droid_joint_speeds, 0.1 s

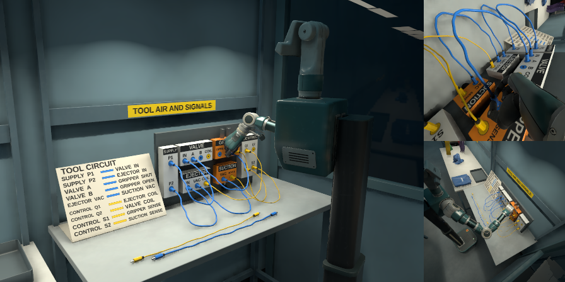R joints 34 56 -20 85 69 -70 -87, 606 -410 222, 50 -41 -77, 22 91 -34, 3, tips 18 33 107, 18 58 108, 7 46 63, -10 43 55, -22 42 51. Torso joints 852. Base. Camera -340 1050 661, 58 -79 -21, -81 -59 1

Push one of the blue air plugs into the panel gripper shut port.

[-0.03, 0.00, 0.02, -0.01, 0.05, 0.05, -0.12, 1.00, 0.008, 0.030, -0.020, 0.010, -0.030, -0.020, 0.000, -0.010, -0.001, 0.000, 0.000, 0.000, 0.000, 0.000, 0.000, 0.000, 0.000, 0.000, 0.00]
